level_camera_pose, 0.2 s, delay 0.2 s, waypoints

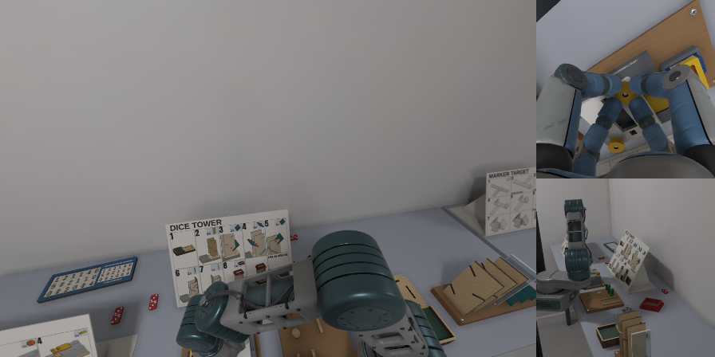R -123 692 149, 0 100 1, -40 0 92, 19, tips 0 -19 155, 19 0 156, 0 19 156, -19 0 156. Base. Camera 778, 0 58 81, 100 0 0
R469673287500600501460500592019t500500500i500500500m500500500r500500500 B500500500

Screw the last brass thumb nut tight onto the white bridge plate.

R469673287500600500541500591004t500509495i482500490m500482490r518500490 B500500501
